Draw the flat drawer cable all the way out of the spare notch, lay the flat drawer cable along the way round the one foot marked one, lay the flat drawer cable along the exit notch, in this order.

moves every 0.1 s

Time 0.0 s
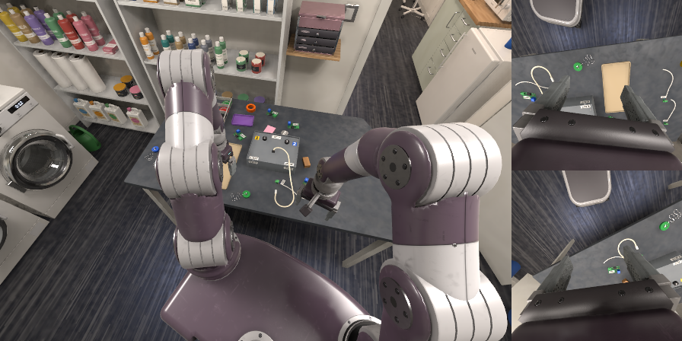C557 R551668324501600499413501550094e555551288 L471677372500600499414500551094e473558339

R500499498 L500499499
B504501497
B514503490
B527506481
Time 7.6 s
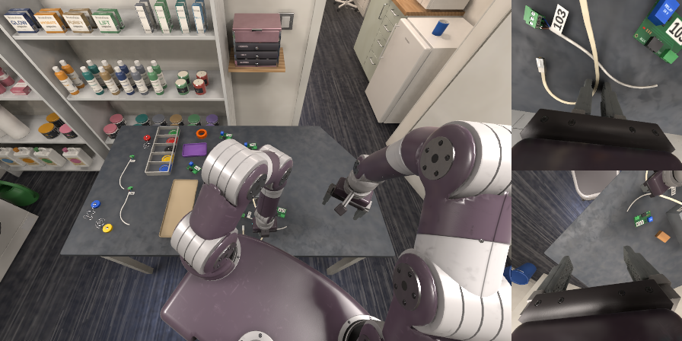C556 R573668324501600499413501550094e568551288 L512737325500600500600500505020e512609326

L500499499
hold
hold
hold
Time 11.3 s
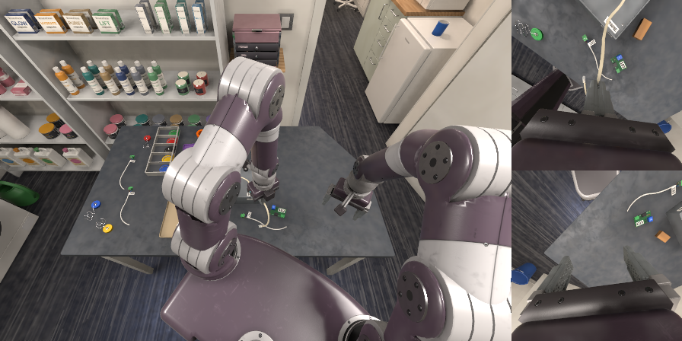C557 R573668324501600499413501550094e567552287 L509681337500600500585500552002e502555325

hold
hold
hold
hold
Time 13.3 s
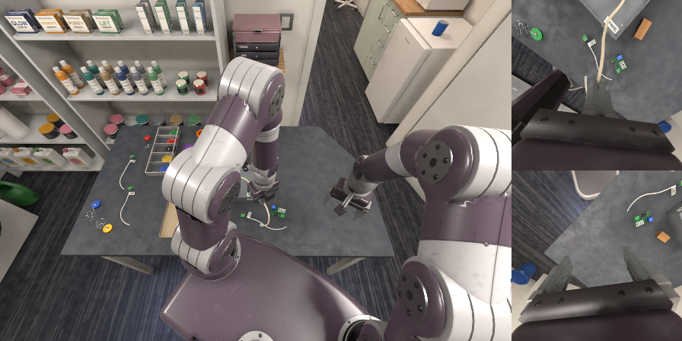C556 R573668324501600499413501550094e567552288 L509681337500600500585500552002e502555325

hold
hold
hold
hold
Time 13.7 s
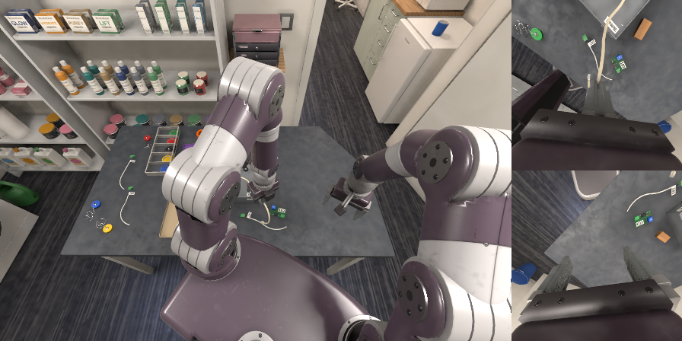C556 R573668324501600499413501550094e567552288 L509681337500600500585500552002e502555325

hold
hold
hold
hold
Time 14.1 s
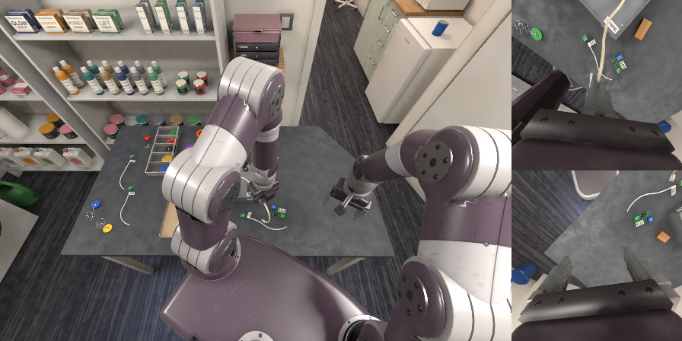C556 R573668324501600499413501550094e567552288 L509681337500600500585500552002e502555325

hold
hold
hold
hold
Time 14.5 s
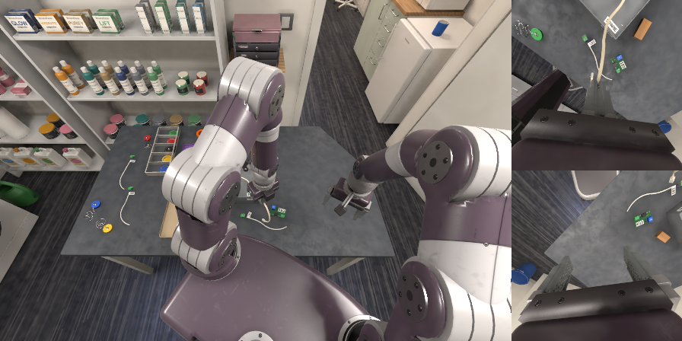C556 R573668324501600499413501550094e567552288 L509681337500600500585500552002e502555325

hold
hold
hold
hold
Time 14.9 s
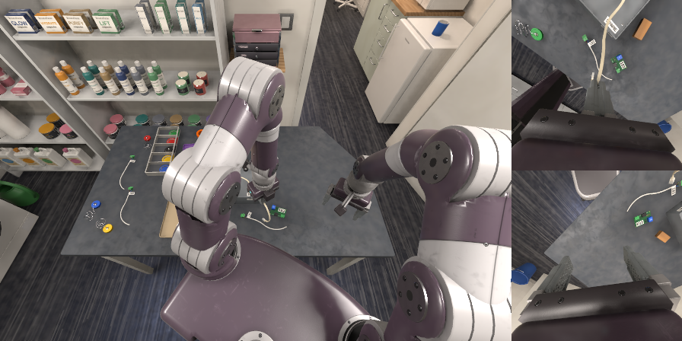C556 R573668324501600499413501550094e567552288 L509681337500600500585500552002e502555325

L497491510500493500500
L493482523501485499500
L489472536501476499500
L485467544502470500500
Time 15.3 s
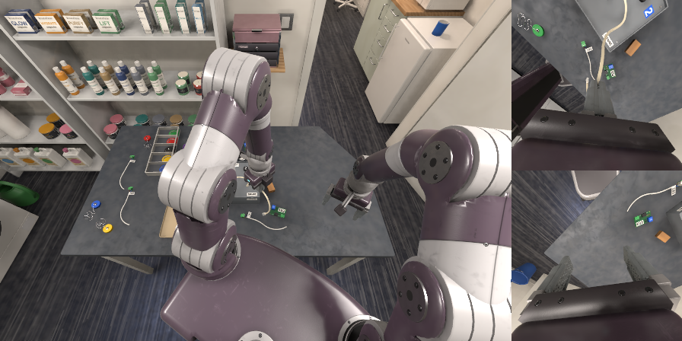C556 R573668324501600499413501550094e567552288 L506672349501600501569499572002e496551324

L482465549502466500500
L480467551502465499500
L479472551502463499500
L477477550502461499500
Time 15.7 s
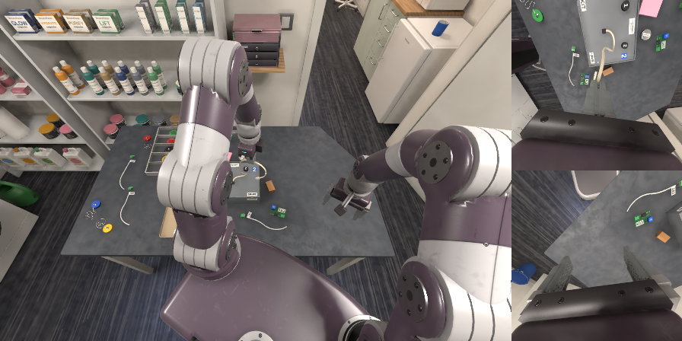C556 R573668324501600499413501550094e568552288 L498660370502600504524496597002e488547325

L475485548502460499500
L473492547502460498500
L471498545502461498500
L470501544503461498500
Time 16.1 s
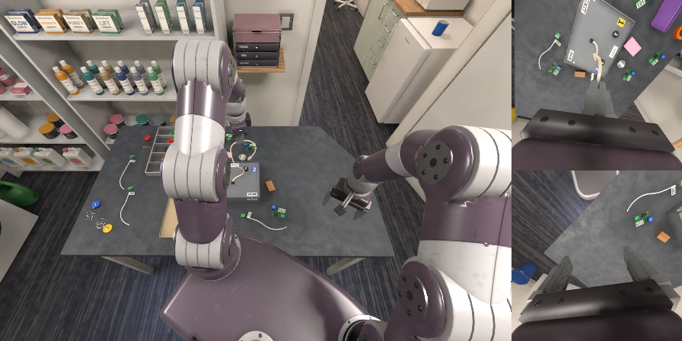C557 R573668324501600499413501550094e568552287 L487658390502600506467495594002e483551333

L469504542503460498500
L468506541503460498500
L467508539503461498500
L466509538504461498500
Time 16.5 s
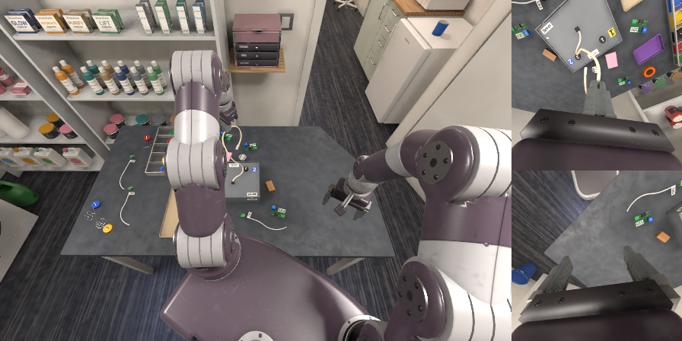C557 R573668324501600499413501550094e568552287 L473661407501600510421494561002e476561344

L466510535504460497500
L465511531505460497500
L463515528506461497500
L462519526508461498500
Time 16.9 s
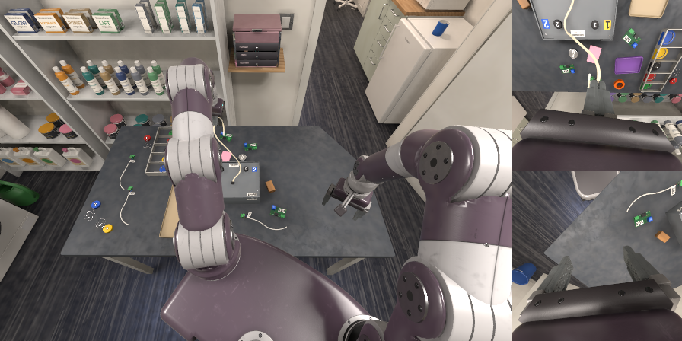C557 R573668324501600499413501550094e568552287 L458667421498599516400497508002e469572351

L461526525510462499500
L460532524512462500500
L461536522514463500500
L464535519514463499500
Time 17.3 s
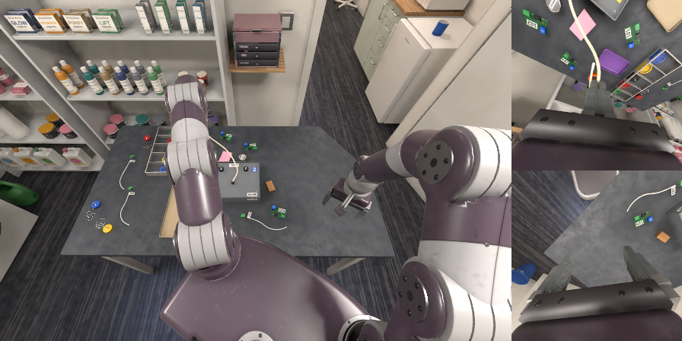C557 R574668324501600499413501550094e568552287 L442680431487595527411501455002e463586356

L470532514512463496500
L476527506510463493500
L478522492508463491500
L478518478505462491500
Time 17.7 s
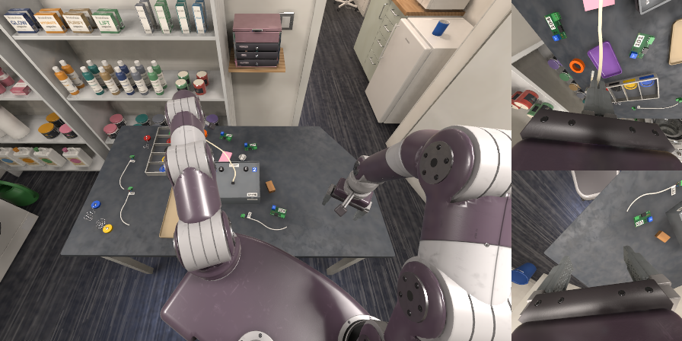C557 R574668324501600499413501550094e568552287 L431692431482594530448517416002e458598358

L477516465502462491500
L476514456500462492500
L478512453499463493500
L483510454499463493500
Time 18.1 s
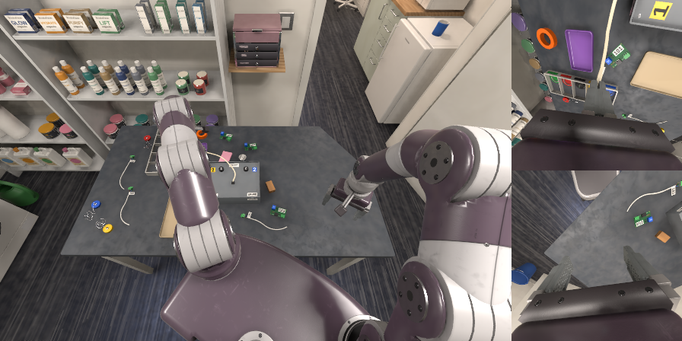C557 R574668324501600499414501550094e568552287 L423697416479595521495521402002e453595354

L494509453500462493500
L505507452500462492500
L517505451499462492500
L526505449498462491500
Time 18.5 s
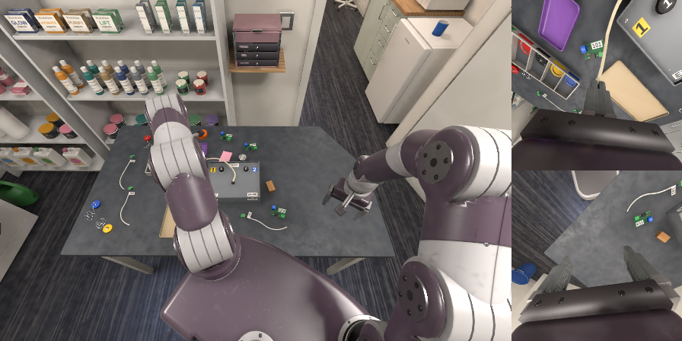C557 R574668324501600499414501550094e568552287 L425701394482598508556517419002e451589350

L532508451499462490500
L535512454500463490500
L537521461500465490500
L537528468500468490500
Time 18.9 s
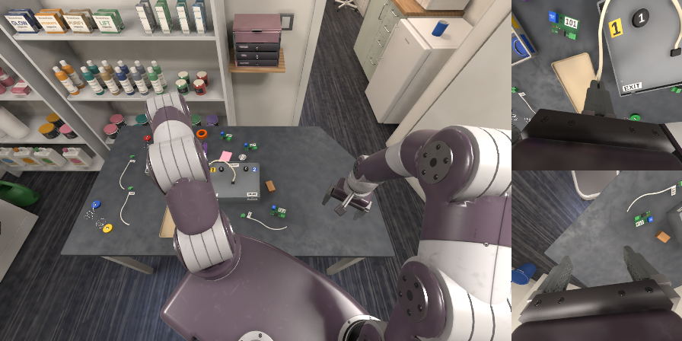C556 R574668324501600499414501550094e568552288 L439707377493600501591507459002e454586347

L534528472500473491500
L530524474500478494500
L524516471500483496500
L518509468500487498500
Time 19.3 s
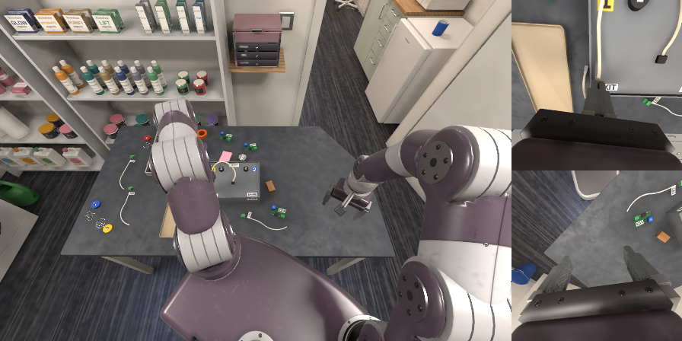C557 R574668324501600499413501550094e568552287 L450716367500600500599500486002e456591347

L512503468500490499500
L508501469500493500500
L505501474500496500500
L503501481499498500500
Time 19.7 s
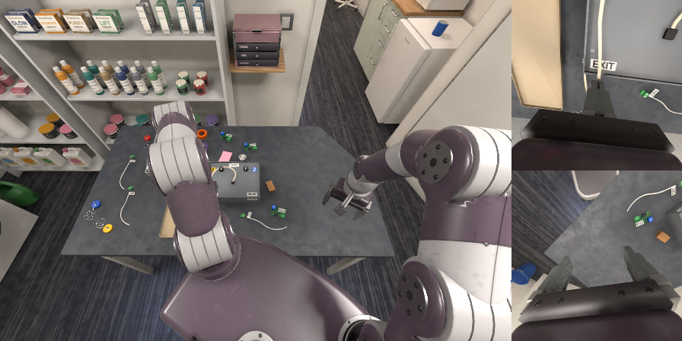C556 R573668324501600499413501550094e568552288 L454717355500600500600500497002e457590345

L501500490
hold
hold
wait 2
L501498498
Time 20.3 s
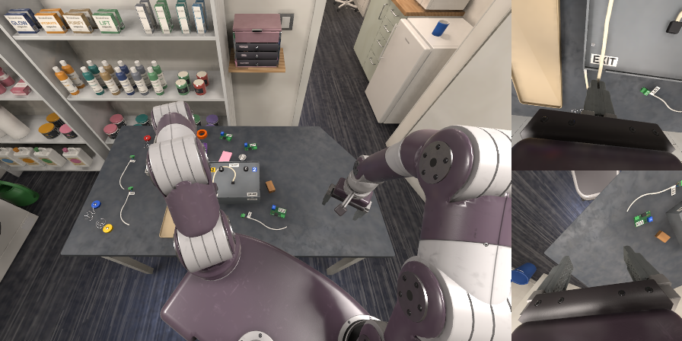C557 R574668324501600499413501550094e568552287 L454718353500600500600500498002e456590344

hold
hold
L500499498
hold
hold
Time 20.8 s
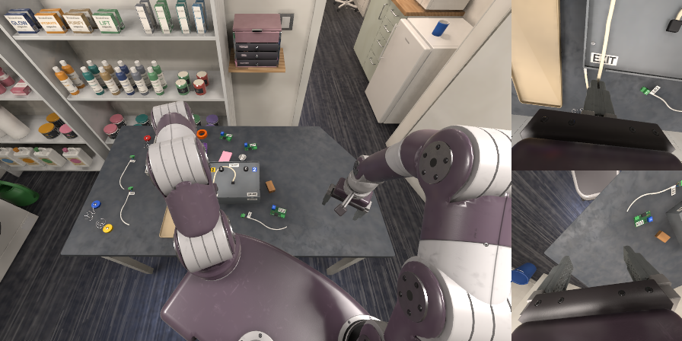C557 R574668324501600499413501550094e568552287 L454717352500600499600500497002e456590344

L503500502501500500500
L506503504
L505505502
L502506500
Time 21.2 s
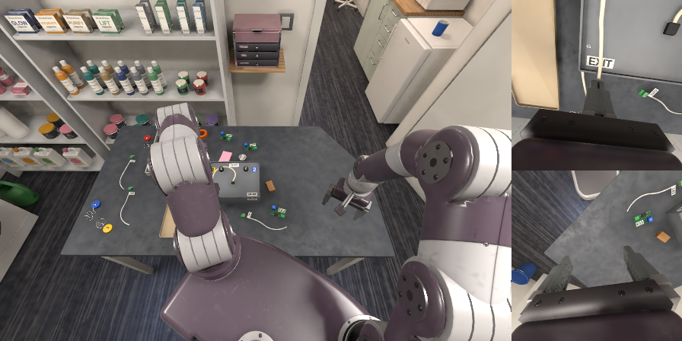C557 R573668324501600499414501550094e568552287 L455719354500600500600500498002e458592344

L500507500
L500507499
L500506499
L500504499
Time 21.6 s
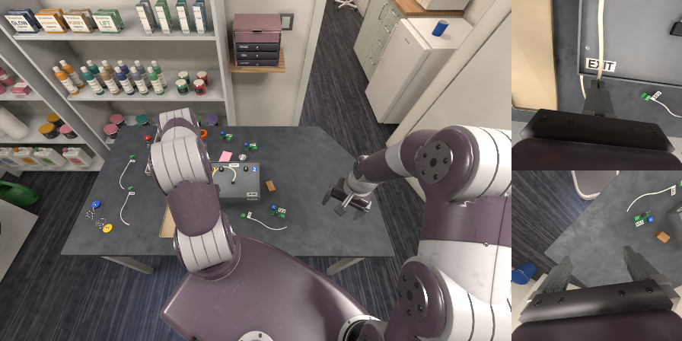C557 R574668324501600499413501550094e568552287 L455722354500600500600500498002e458595344

hold
hold
hold
L501500499501500500510
